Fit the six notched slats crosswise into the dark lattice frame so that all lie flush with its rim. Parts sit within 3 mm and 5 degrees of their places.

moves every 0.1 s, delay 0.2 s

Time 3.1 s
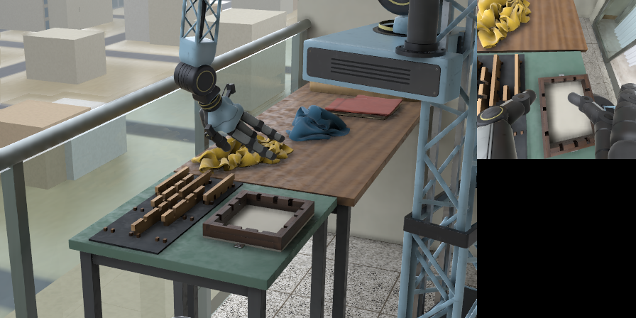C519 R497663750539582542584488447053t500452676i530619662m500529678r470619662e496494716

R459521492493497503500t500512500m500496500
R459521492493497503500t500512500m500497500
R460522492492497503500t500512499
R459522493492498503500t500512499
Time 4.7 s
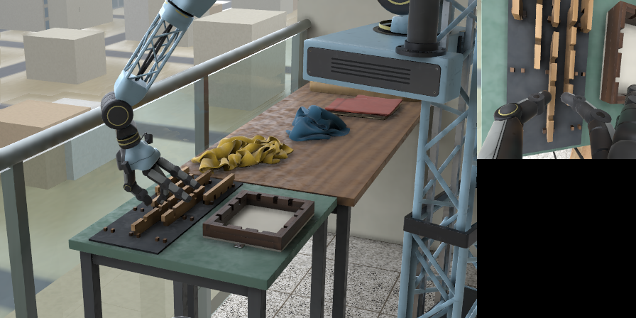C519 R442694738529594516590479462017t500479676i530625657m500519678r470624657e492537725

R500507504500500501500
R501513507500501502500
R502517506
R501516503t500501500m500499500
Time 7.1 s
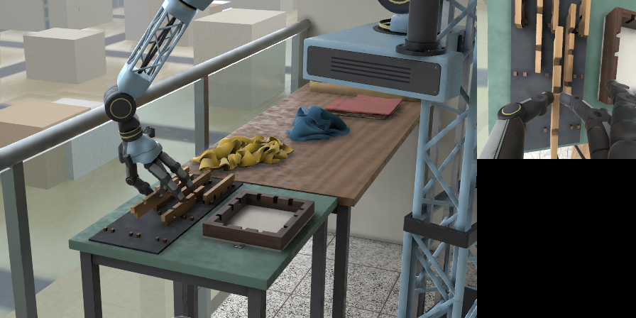C519 R444690740528595516590480461005t500484675i530597675m500513677r470597675e494532727

R540492497499500498500
R546494497499500497500
R549496497499500497500
R550498497499500497500
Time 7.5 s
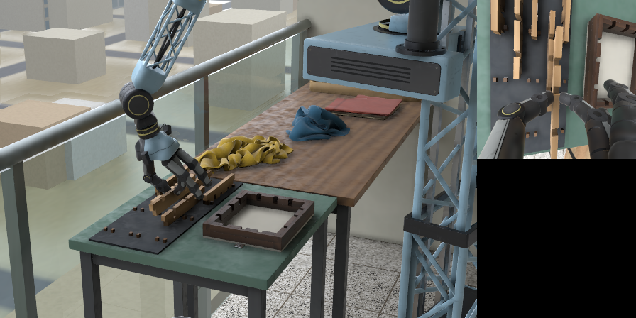C519 R460687739530594515590478462005t500484675i530595676m500513677r470595676e498522730

R550499497499500497500e511486508
R550500497499500496500e510489507
R550500496e509489506
R550501497500500497500e508491506
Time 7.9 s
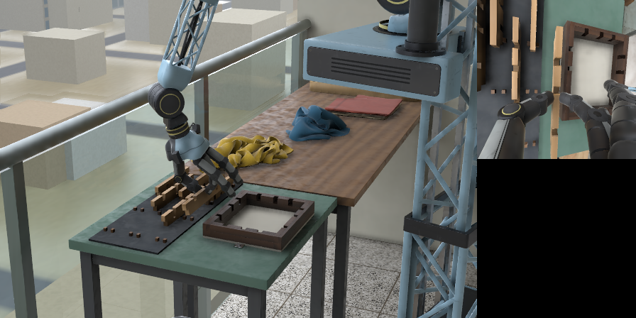C519 R482687738533593514589474462005t500484675i530595676m500513677r470595676e502516733

R550503496499500496500
R547505497499500496500
R542506497
R533507497500500498500
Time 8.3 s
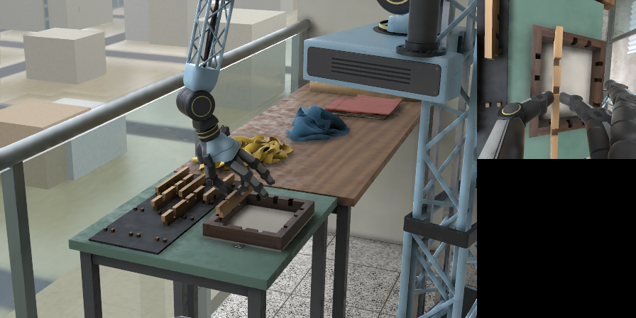C519 R503688737537592514588470462005t500484675i530595676m500513677r470595676e505513735

R525506498500500498500
R513503499
R504501500
hold
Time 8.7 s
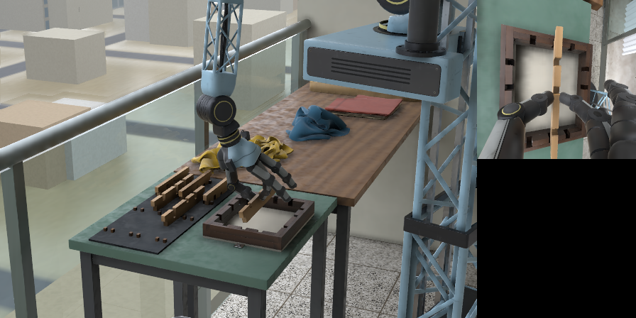C519 R514691736539591514587468463005t500484675i530595676m500513677r470595676e505514735

hold
R501504498499501501500
R502509497498501502500
R502514497
R500516499
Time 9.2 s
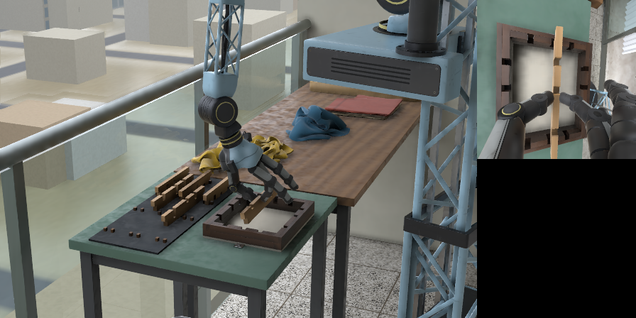C519 R515693735538592512587469462005t500484675i530595676m500513677r470595676e506515736

R499513500
R500509500
R500505501
R499505502
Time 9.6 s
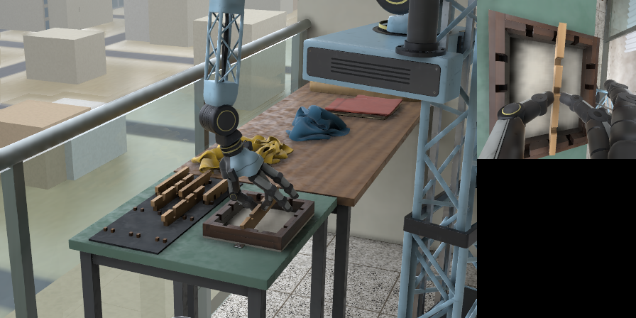C519 R514698735538592512587469462005t500485674i530595676m500513677r470595676e504520736

R499505502500500502500
R500506503501500504500
R501507503503500506500t500522489
R502508502503500507500
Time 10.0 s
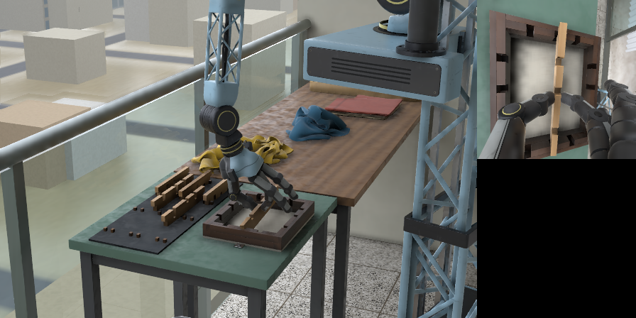C519 R514698735536593513588471462005t500487673i530595676m500515677r470595676e503520735

R503508502503499507500e482501480
R504506500502499506500e484502482
R502503500500500501500
R500504499498500495500e500507502
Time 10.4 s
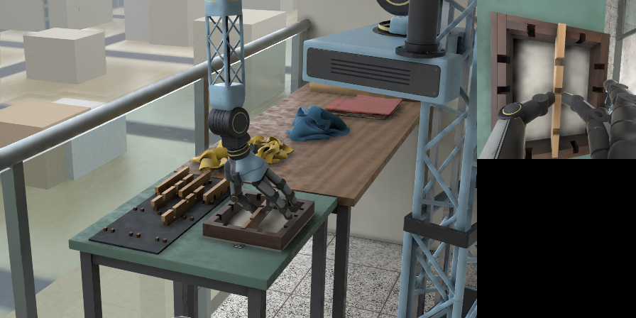C519 R515701735526595516590482461005t500487673i530595676m500515677r470595676e496519728

R500506499498500495500e504509507
R501508498498500497500e505510508
Rm500459477e504509506
R501507498499500499500
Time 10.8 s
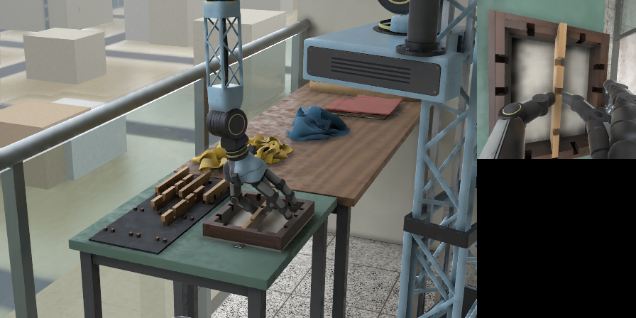C519 R515702736532594515589476461004t500488672i530595676m500516677r470595676e498521729

hold
hold
R501503499499500503500
R501498499499500507500
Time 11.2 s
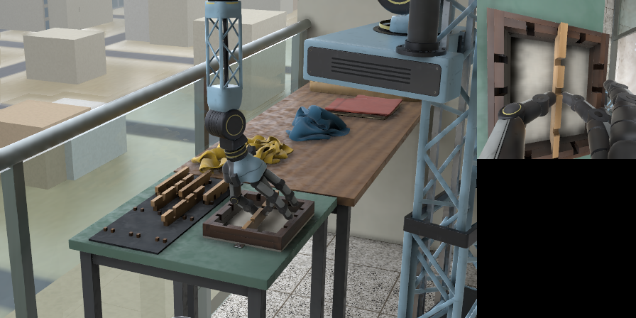C519 R514702736532594514589476461004t500488672i530595676m500516678r470595676e499521730

R500495500499499508500
R500492500499499506500
R501491500499500506500
R503493499499500505500e505491503
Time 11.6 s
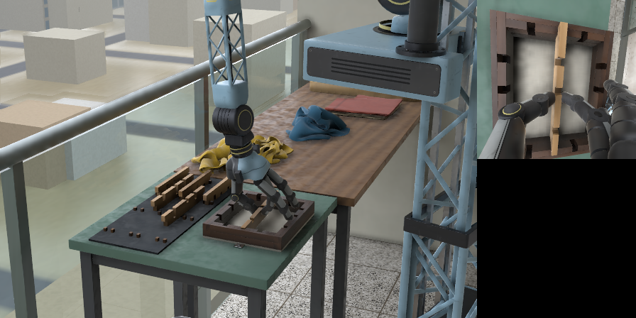C519 R515699735522597513591484462005t500487673i530595676m500515678r470595676e495517725

R510501494497500500500t500523488m500460476e487502484
R514506490497500496500e468514461
R511506492498501496500
R507504495498501496500
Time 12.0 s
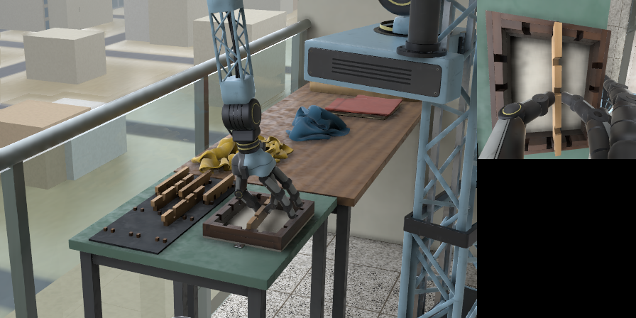C519 R518699734522597510591483462005t500487673i530595676m500515678r470595676e490517719

R502501499e460522433
R494497504501499498500e465523432
R485493507502499500500e470522430
R483490508502498501500e478516440
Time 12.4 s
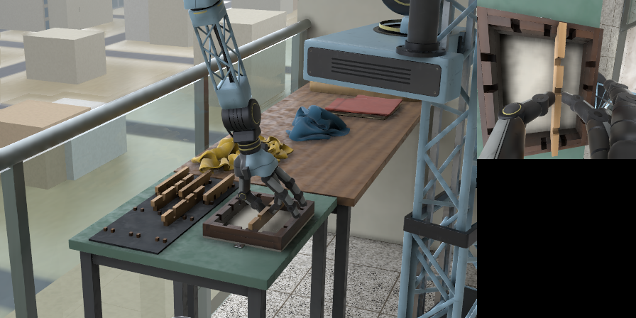C519 R519699733525596508590480462005t500487673i530595676m500515678r470595676e476524695

R489493504e489508466
R495497502500500499500
R499499501499500498500
R500498500
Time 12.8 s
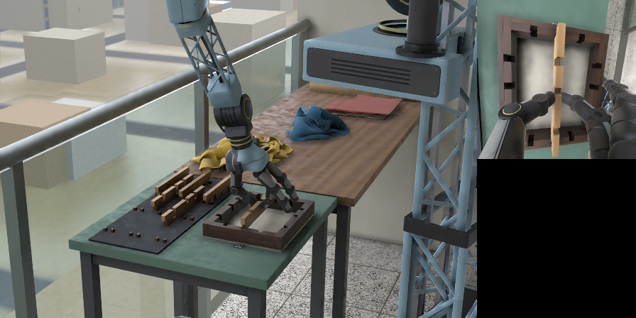C519 R514696736525596509591480463005t500487673i530595676m500515678r470595676e470529678

R500498500499500498500
R500498500499500498500
R501498500499500497500e498504492
R500497500
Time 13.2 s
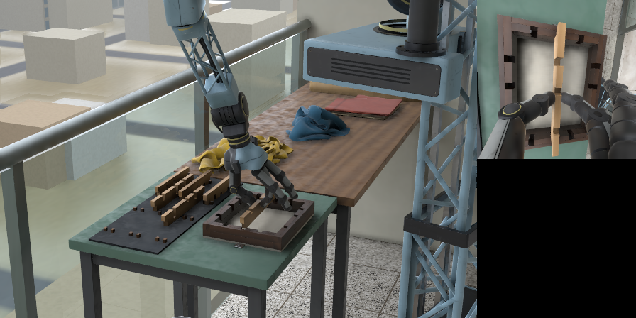C519 R514695735528596508590477463005t500487673i530595676m500515678r470595676e469531674

R500498501499500498500
R499498501499500498500
R499499500499500498500
R500498499499500498500
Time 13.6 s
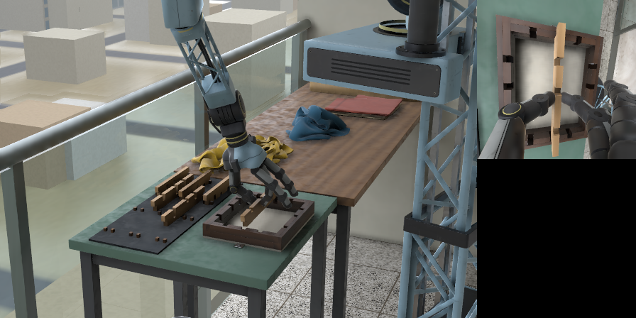C519 R514694736531595506589473463005t500487673i530595676m500515678r470595676e468532671

R501498500499500498500
R500498501500500498500
R500498500500500498500
R500496499
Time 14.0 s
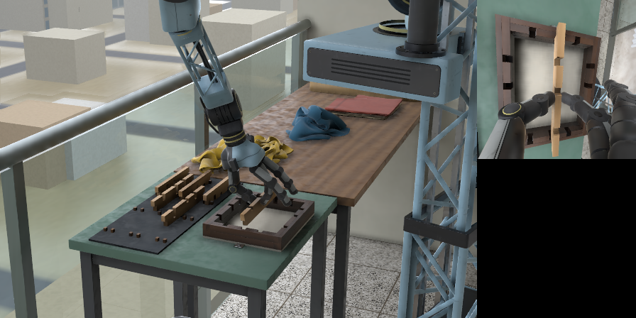C519 R514693736534594506588471464005t500487673i530595676m500515678r470595676e468534668

R500494500
R500495501
hold
hold
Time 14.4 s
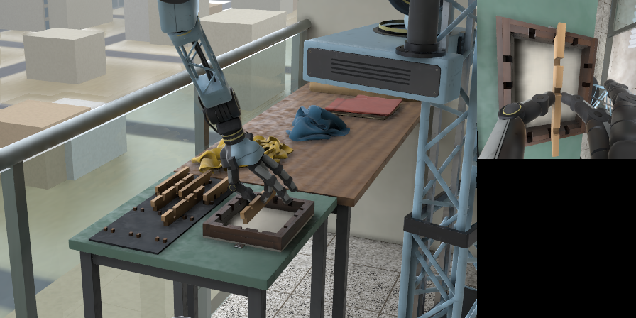C519 R514691736535594506588470464005t500487673i530595676m500515678r470595676e468534666

R501505500497501496500m500461477
R502511500496502494500
R501515500497501495500
R500516500
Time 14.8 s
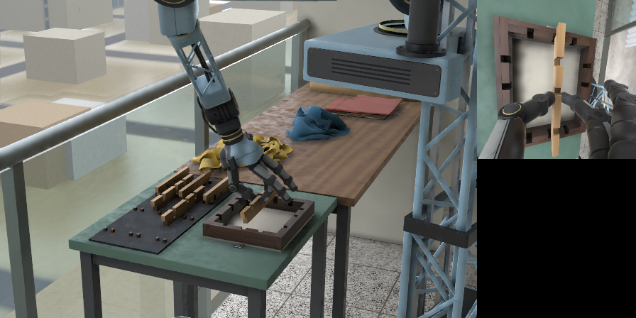C519 R515694735540592502586463463005t500487673i530595676m500515678r470595676e467539665

R501514499500500500500
R500509499
R499504500
R498502501
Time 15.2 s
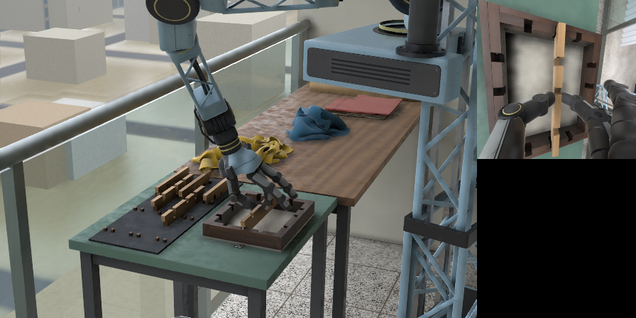C519 R515699735541591501585463463005t500487673i530595676m500515678r470595676e467545665

R498501501501500502500
R500500502501500503500
R500501502502500506500
R501503501503500508500
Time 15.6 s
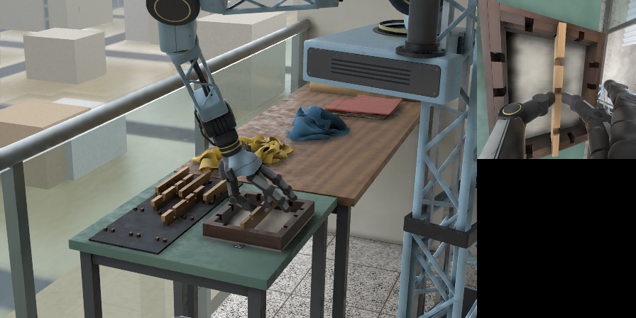C519 R515700736538593502586466463005t500487673i530595676m500515678r470595676e468544666

R501504500504500507500
R501504499503500506500
R501504500
R501504500
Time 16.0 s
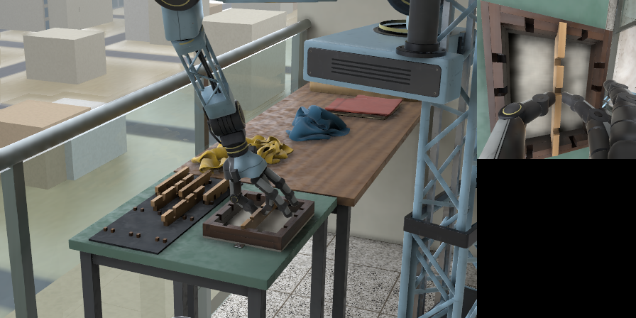C519 R515702735529595506589475462005t500488673i530595676m500515678r470595676e469537676

R501505500500500499500
R500505500500500498500
hold
hold
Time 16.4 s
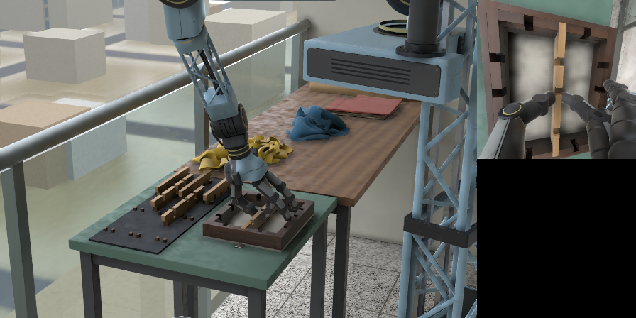C519 R515703735530595506589475462005t500487673i530595676m500515678r470595676e469539676

Rt500517492m500469485
R500501500t500506498m500489496
R500500500t500499500m500500501
Rm500500499
R501500500m500500499
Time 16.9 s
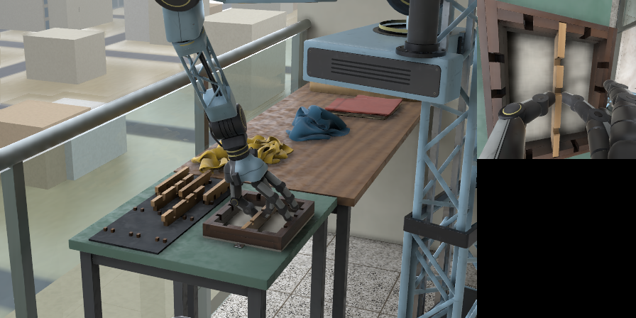C519 R515703735530595506589474462008t500486674i530595676m500517679r470595676e469539675

R500498500t500499500m500500499
R500496500t500499500
R500493500
R500488500t500499499
R500484500499501500500t500499499m500501499
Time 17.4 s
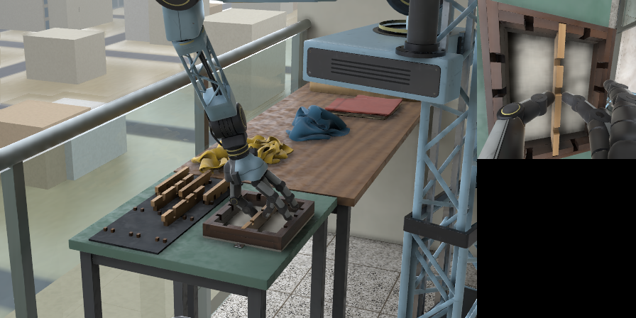C519 R515702735530595506589475462011t500484674i530595676m500518678r470595676e469538675

R496487501499507501500t500498500i500504498m500502500r500504498
R491491503498515501500t500496501i500515492r500515492
R487493506497523502500t500495502i500520488r500520488
R483493507497529503500t500495502i500519488m500501500r500519488
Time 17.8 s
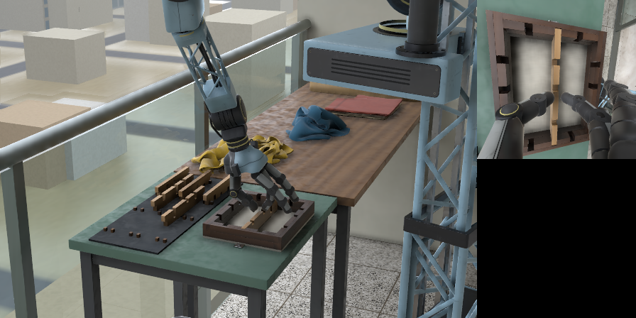C519 R514697735529596503586475456012t500483673i530597675m500519678r470597675e469534674

R481493508497533503500i500515489r500515489
R480493508497536504500t500498501i500510493r500510493
R479494509498537505500i500507495r500507495
R479495509498537505500t500499501
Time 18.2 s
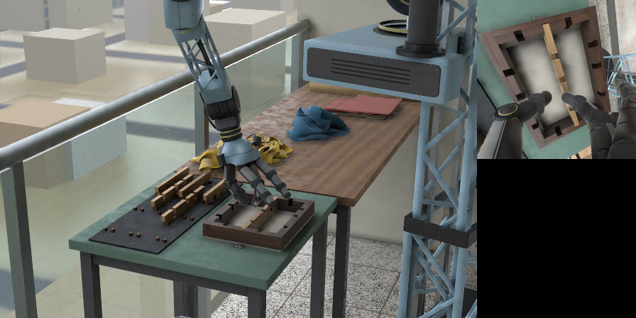C519 R506694738524596488560475424018t500479675i530619661m500520678r470619661e471534681

R480497507498537506500i500501499r500501499
R480498507499537506500i500501499r500501499
R480498507500537506500i500502498
R479498507501537506500
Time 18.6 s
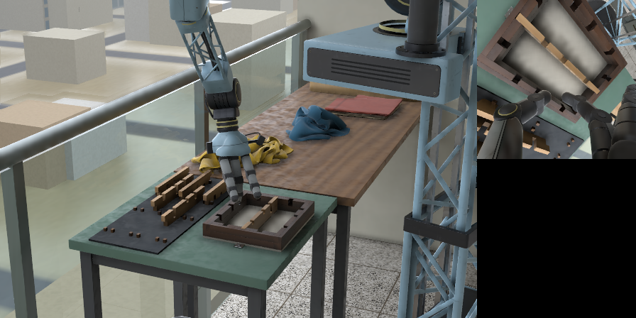C519 R497692741507597477512476404019t500477676i530623659m500520678r470623659e474531692

R479498506502537505500
R480499505502537505500i500503497
R479499504503537505500
R479499505504537504500e501487499
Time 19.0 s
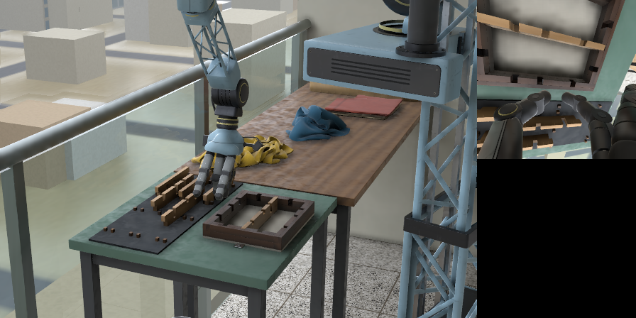C519 R486691743486597482455477414020t500477676i530623659m500520678r470623659e477526698

R479499505504537503500e499490495
R479500504504537503500e498492493
R479501504505537502500
R478502503505537502500
